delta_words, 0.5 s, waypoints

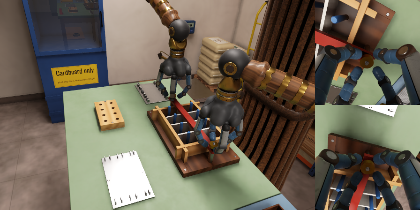R 95 516 914, 0 100 0, 99 0 -15, 39, tips 0 -29 179, 29 0 179, 0 29 179, -29 0 178. L 216 514 591, 0 100 1, 100 0 1, 39, tips 0 29 179, 29 1 179, 0 -29 179, -29 0 179. Base. Camera 1475, 3 53 84, 100 -5 0

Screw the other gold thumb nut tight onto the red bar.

R left 1 up 1 away 1 ccw 62 close 1i500500500m500500500r500500500 L down 3 tipnear 1 ccw 42 close 16t500491500i494499500m500508500r507500500 B500500500
